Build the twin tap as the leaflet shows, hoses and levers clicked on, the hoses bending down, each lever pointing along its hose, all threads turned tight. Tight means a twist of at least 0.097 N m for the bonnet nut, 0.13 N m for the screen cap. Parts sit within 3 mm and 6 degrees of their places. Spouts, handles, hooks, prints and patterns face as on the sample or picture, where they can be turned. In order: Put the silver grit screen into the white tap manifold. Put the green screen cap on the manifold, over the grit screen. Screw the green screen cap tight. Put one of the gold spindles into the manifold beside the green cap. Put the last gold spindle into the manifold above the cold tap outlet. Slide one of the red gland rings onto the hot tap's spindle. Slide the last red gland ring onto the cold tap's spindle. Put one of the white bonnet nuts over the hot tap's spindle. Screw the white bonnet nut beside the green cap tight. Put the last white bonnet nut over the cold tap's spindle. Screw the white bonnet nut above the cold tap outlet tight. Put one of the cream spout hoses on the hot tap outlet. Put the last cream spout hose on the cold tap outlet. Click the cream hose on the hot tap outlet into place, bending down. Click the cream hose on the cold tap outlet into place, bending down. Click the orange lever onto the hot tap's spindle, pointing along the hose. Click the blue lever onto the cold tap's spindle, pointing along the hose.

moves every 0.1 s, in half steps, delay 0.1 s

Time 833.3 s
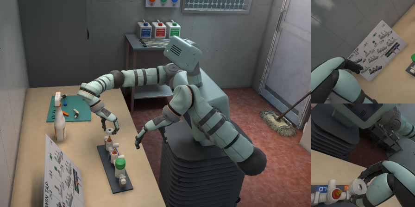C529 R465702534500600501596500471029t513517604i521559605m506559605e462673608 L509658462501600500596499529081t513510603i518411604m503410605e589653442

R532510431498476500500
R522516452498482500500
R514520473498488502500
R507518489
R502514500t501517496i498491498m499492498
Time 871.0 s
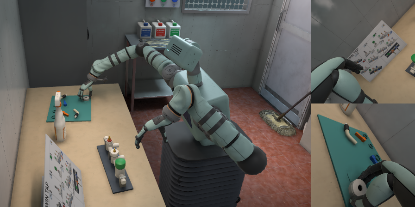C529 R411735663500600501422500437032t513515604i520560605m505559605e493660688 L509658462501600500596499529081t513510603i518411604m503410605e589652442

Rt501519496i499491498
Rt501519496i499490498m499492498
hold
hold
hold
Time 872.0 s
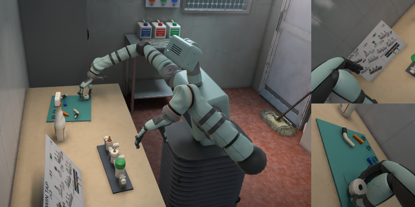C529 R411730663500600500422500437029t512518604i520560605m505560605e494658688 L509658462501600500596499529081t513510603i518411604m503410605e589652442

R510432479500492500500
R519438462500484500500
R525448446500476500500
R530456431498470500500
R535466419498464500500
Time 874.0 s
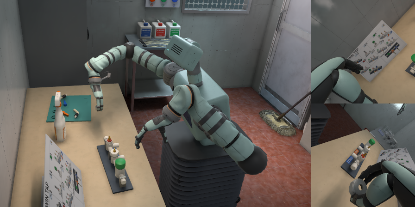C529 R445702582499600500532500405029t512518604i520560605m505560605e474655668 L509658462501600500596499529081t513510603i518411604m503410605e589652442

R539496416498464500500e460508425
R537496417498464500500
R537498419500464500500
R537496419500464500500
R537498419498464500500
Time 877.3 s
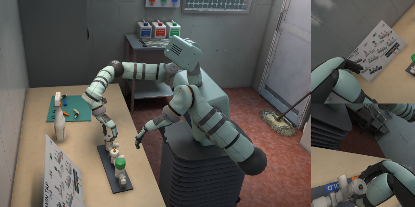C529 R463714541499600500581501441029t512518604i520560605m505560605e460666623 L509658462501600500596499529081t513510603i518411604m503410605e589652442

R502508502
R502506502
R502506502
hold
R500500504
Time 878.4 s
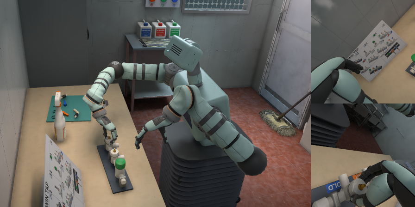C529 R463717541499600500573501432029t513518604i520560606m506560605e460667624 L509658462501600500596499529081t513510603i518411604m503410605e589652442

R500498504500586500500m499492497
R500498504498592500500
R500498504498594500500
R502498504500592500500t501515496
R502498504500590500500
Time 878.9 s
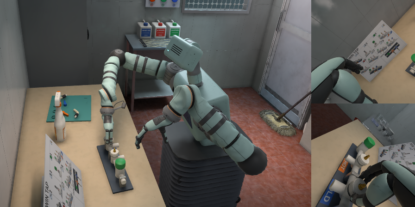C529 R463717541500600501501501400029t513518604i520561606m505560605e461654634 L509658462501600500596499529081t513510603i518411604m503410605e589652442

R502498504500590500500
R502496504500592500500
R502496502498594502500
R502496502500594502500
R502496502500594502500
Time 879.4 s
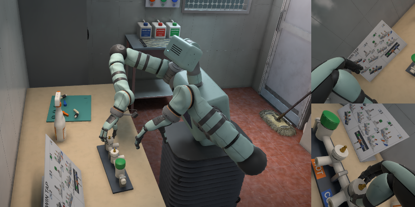C529 R463717541501600500424501435029t513518604i520560606m505560605e463644625 L509658462501600500596499529081t513510603i518411604m503410605e589652442

R502496502500592502500t500512497i499492498m500494498e528458403
R502496502500578502500t500505499i500497499m500498499
R502496502502558502500t501500500i500501500m500501500
R502496502502534500500t501499500i500502500m500501500
R502496502500510500500t501499500i500502500m500502500
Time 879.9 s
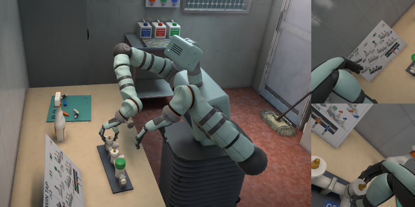C529 R463717541500600500400500499032t513516604i520562606m505561605e470635604 L509658462501600500596499529081t513510603i518411604m503410605e589652442

R500496504500482500500t500498500i500502500m500502500
R500498502500458500500t500495500i500506500m500505500
R502498502500434500500t500494500i500506500m500506500
R502498502500416500500t500496500
R500498504498410500500
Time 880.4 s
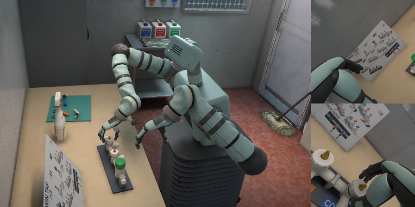C529 R463717541500600501407501463044t513511604i520568606m505567605e467638611 L509658462501600500596499529081t513510603i518411604m503410605e589652442

R500498504498408500500
R502496502500406500500
R502496502500406498500
R502498502498408498500
R500496502498410498500
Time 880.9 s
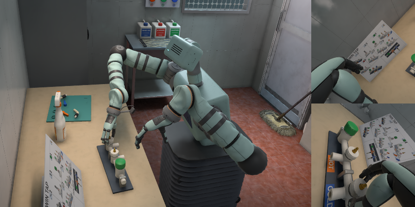C529 R463717541500600502469502405046t513510604i520569606m505568605e463647631 L509658462501600500596499529081t513510603i518411604m503410605e589652442

R498496500498410498500
R500496500498408498500
R502498502498406498500
R502496502498406498500t500503500i500498500m500499500
R504496502498420500500t500506500i500495500m500495500
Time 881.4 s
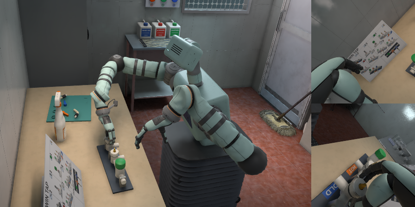C529 R462717541500600501552501415046t513510604i520569606m505568605e460661632 L509658462501600500596499529081t513510603i518411604m503410605e589652442

R504496502498440500500
R502498502500464500500t500505500i500495500m500495500
Rt500504500i500494500m500496500
Ri500494500m500496500
Rt500498500i500497500m500496500
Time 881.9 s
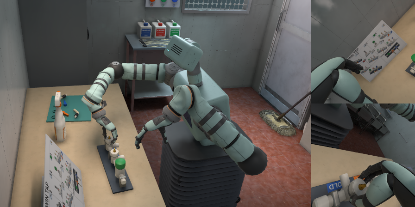C529 R463717541500600500581500441033t513516604i520562606m505562605e460667623 L509658462501600500596499529081t513510603i518411604m503410605e589652442

Rt500504499i500497499m500499499
Rt501511498i499495499m500497499
Rt501517496i499492498m500494498
R502498502500518500500e499492510
R502498502500540500500t501516497i499490498m500492498
R502496502500562502500m500493498
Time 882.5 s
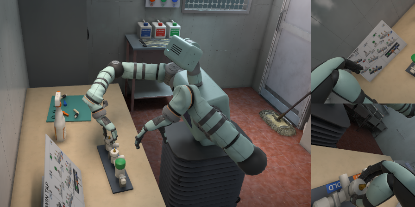C529 R463717541500600500574500433030t513517604i520560605m505560605e460666624 L509658462501600500596499529081t513510603i518411604m503410605e589652442

R500496502500582502500
R500498502500590500500e509440537
R500498502498592500500
R500498502498590500500
R500498502500586500500e513440483
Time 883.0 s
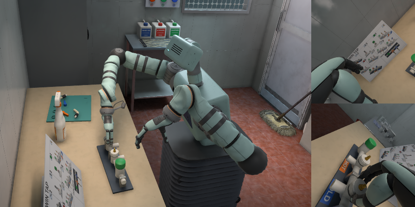C529 R463717541499600501504501400030t513518604i520560605m506560605e462652633 L509658462501600500596499529081t513510603i518411604m503410605e589652442

R500498502500586500500
R500498502500592500500
R500498502498594500500
R500498502498594502500
R500498502500594502500e517466414
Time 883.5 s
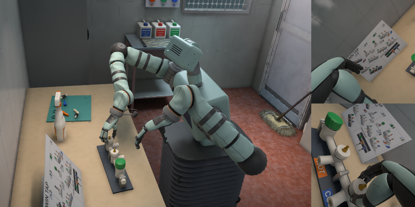C529 R463717541501600500428501431030t513518604i520560605m506560605e464642625 L509658462501600500596499529081t513510603i518411604m503410605e589652442

R500498502500594500500i499492498
R500496502500584500500t500508498i499496499m500497499
R500496502500566502500t500501500i500501500m500501500
R500496502500540502500t500499500
R500496502500516500500t500499500i500502500m500502500
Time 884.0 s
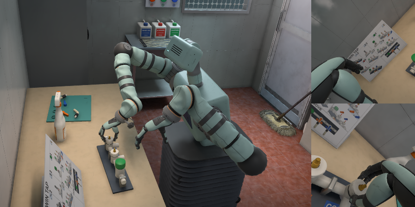C529 R463717541500600500400500497032t513516605i521560605m506561605e471633604 L509658462501600500596499529081t513510603i518411604m503410605e589652442

R500498502500490500500t500499500i500503500m500503500
R502498502500466500500t500498500i500504500m500504500
R502498502500442500500t500495500i500507500m500506500
R502498502500420500500
R500498504498410498500t500497500e470542591
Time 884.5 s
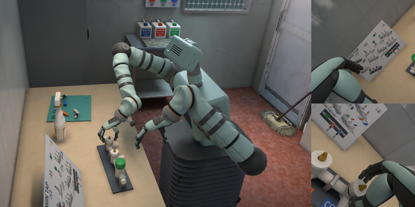C529 R463717541500600501405500469042t513511605i521567605m506567605e469635609 L509658462501600500596499529081t513510603i518411604m503410605e589652442

R500498504498406498500
R502496502498404500500
R502496502498406500500
R502498504500408498500t500501500
R500496502498412498500e494528525
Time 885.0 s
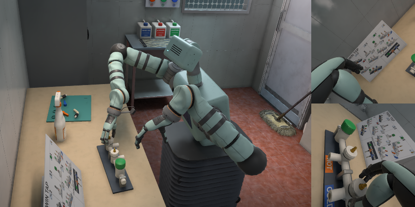C529 R463717541500600502464502407046t513510605i521569605m506568605e463644630 L509658462501600500596499529081t513510603i518411604m503410605e589653442

R500496500498414500500e486566519
R500496500498412500500
R500496502498406498500
R502498502498404498500
R504498502498414498500t500505500i499495500m500496501
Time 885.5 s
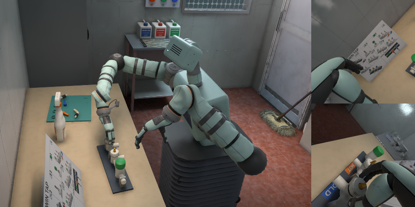C529 R462717541499600501547501412045t513511605i521569605m506568605e460660632 L509658462501600500596499529081t513510603i518411604m503410605e589652442

R504496502500432500500
R504496502500454500500t500505500i500495500m500495500
R502498502500478500500t500504500i500495500m500494500
Rt500504500i500495500m500494500
Rt500504500i500495500m500495500
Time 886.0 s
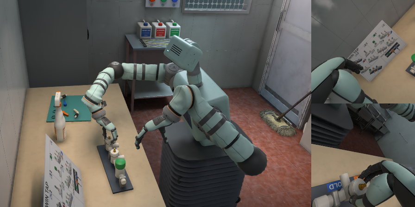C529 R463717541500600500581500441033t513516605i520562606m506562606e460667623 L509658462501600500596499529081t513510603i518411604m503410605e589653442

Rt500503499i500498499m500498499
Rt500509498i499496499m500495498
Rt501516496i499493498m499493497
R502498504500510500500t501516496i499492498m499492497
R502496504500530500500t501516496i499491498m500491497e500488522
R500496502500554502500
R500498502500576502500
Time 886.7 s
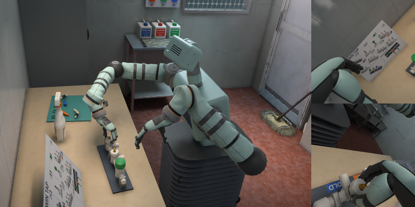C529 R463717541500600500574500433030t513518604i520560605m505561605e460666625 L509658462501600500596499529081t513510603i518411604m503410605e589652442

R500496504500588500500
R500498504498592500500e510432527
R500498502498592500500
R502496504500588500500
R502496504500586500500
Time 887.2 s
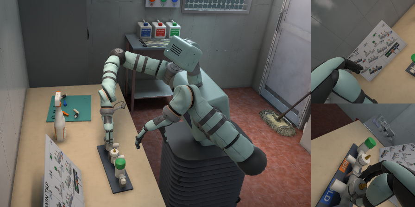C529 R463717541500600501503501400030t514518604i520560605m506560605e462650633 L509658462501600500596499529081t513510603i518411604m503410605e589653442

R502498502500590500500
R500496502500594500500
R500496502500594502500
R500496502500594502500
R502496502500594502500
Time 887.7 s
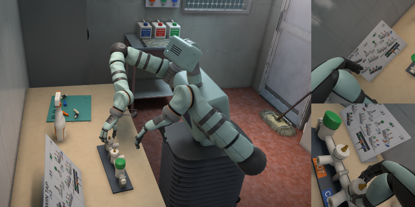C529 R463717541501600501427501432030t514518604i520560605m506560605e464641623 L509658462501600500596499529081t513510603i518411604m503410605e589653442

R500496502500588502500t500511498i499495499m499495499
R500496502500572502500t500503500i500499500m500499500
R500496502500552500500t500499500i500501500m500501500
R500496502500526500500i500502500m501502500
R500498502500500500500t500499500i500503500m500502500
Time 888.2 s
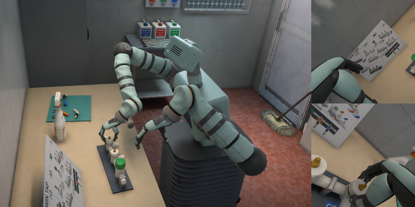C529 R463717541500600500400500498032t513516605i520561605m506561605e471633603 L509658462501600500596499529081t513510603i518411604m503410605e589653442

R502498502500474500500t501499500i500503500m500503500
R502498502500452500500t500495500i500505500m500506500
R502498502500430500500t500495500i500505500
R502498504500414500500e469540585
R500496504500406500500t499499500
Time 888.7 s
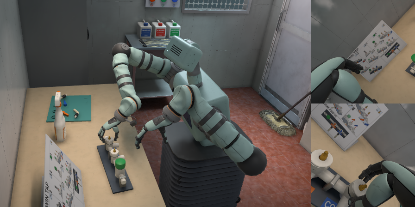C529 R463717541500600501406500467043t513511605i520566605m506567605e467637612 L509658462501600500596499529081t513510603i518411604m503410605e589653442

R500496502498406498500
R502498502498406498500e491528565
R502498504500408498500m499500500
R500496502498412500500
R500496500498418500500e488552525
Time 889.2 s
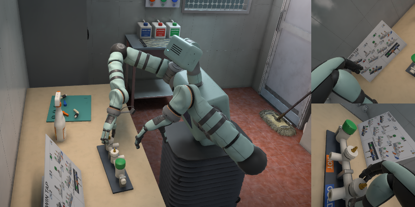C529 R463717541500600502466502406045t513510605i520568605m506568605e464644630 L509658462501600500596499529081t513510603i518411604m503410605e589652442

R500496500498416498500
R500498502500408498500
R502498502498406498500
R504496502498408498500t500502500i500498500m500498500
R504496502498422500500t500505500i500495500m500495500
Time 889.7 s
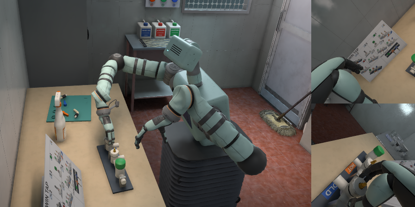C529 R462717541500600501547501411045t512510605i520568605m505568605e460661631 L509658462501600500596499529081t513510603i518411604m503410605e589652442

R504498502498442500500
R502498502500468500500t500505500i500495500m500495500
Rt500505500i500495500m500495500
R502496502500498502500m500495500
Rt500504500i500501500m501500500
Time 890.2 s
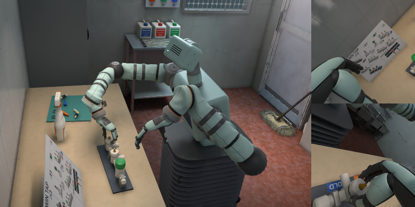C529 R463717541500600500580500441033t513516605i520562605m505562605e460667623 L509658462501600500596499529081t513510603i518411604m503410605e589652442

R500498504t500505499i499498500m500498499
Rt501511497i499494499m500495498
Rt501516496i499491498m500491497
hold
R502496502500510500500i499491498m500491497
R502496502500530500500e500488518
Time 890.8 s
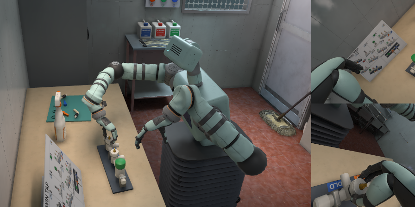C529 R463717541499600500581500441029t513519604i520561605m505561605e460667623 L509658462501600500596499529081t513510603i518411604m503410605e589652442

R502496502500554500500
R502498504500576500500
R500498504500588500500
R500498504500592500500
R502496502500592500500e514416503
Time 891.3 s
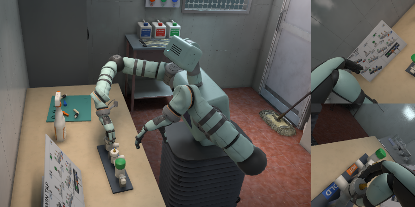C529 R463717541499600501537501407029t512518604i521561605m505560605e460660633 L509658462501600500596499529081t513510603i518411604m503410605e589653442

R502496502500588500500
R502498504500584500500
R502498504500588502500
R502496502500592502500t502516496m500492498
R502496502498594502500
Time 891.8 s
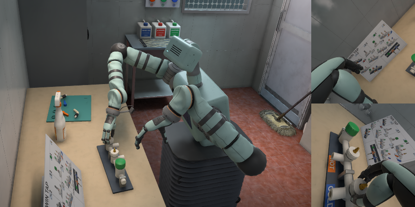C529 R463718541501600501455501411029t512519604i521561605m505560605e464643629 L509658462501600500596499529081t513510603i518411604m503410605e589653442

R502496502500594502500
R502498500502594502500e522464406
R502496500502588502500t502510498i499495499m500494499
R500496502502572502500t500503500i500499500m500499500
R500496502502552502500t500499500i500501500m500501500
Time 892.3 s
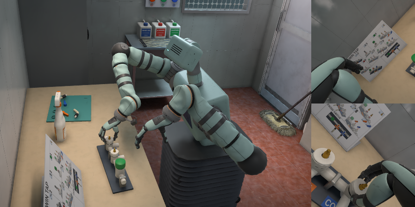C529 R463717541501600500403501477029t512518604i521561605m505561605e469635609 L509657462501600500596499529081t513510603i518411604m503410605e589652442

R502496502500528502500t500499500i500501500m500502500
R502496502500502502500t500499500i500502500m500502500
R500496502502474500500t501498500i500503500m500502500
R500498502500450500500t501494500i500506500m500506500
R500498504500428500500m500505500
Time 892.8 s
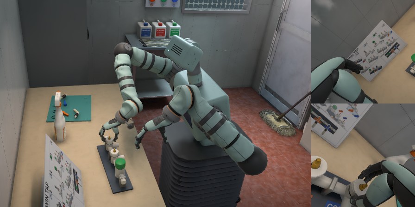C529 R463717541500600501400500492035t512516605i521563605m505563605e471633604 L509658462501600500596499529081t513510603i518411604m503410605e589652442

R502498504500414500500i499503500
R502498502500408498500e475542584
R500498502500406498500
R500496502498406500500
R500496504498408500500
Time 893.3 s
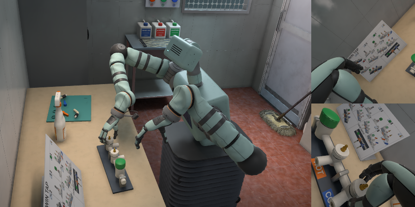C529 R463718541500600502435502424045t513510604i520568605m505568605e464643625 L509658462501600500596499529081t513510603i518411604m503410605e589653442

R500496502498414498500
R500496500498416498500e491540517
R500496500498414498500
R500498502498410500500
R502498502498406500500
